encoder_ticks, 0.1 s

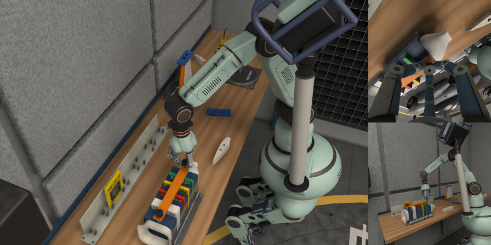R joints -49 15 104 -6 59 -149, 278 335 182, -8 -3 -100, -93 -36 9, 21, tips 0 -18 145, 16 9 145, -17 9 146. Torso joints 227. Base. Camera -34 1083 1148, 28 -67 -69, -92 -39 0
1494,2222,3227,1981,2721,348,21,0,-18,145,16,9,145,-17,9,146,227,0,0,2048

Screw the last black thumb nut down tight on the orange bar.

1495,2226,3232,1981,2712,348,6,0,-2,137,-6,-1,132,7,-5,131,227,0,0,2048
